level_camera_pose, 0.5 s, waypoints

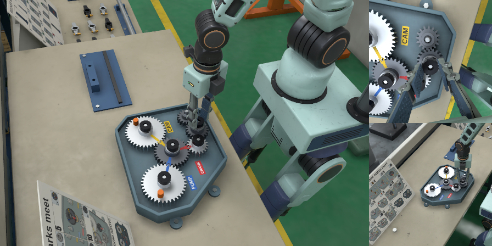R 90 727 653, 0 100 0, 71 -1 70, 33. Base. Camera 828, 5 75 65, 100 -7 0
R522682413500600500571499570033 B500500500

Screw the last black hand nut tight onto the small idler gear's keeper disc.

R522682413500600500571500570018
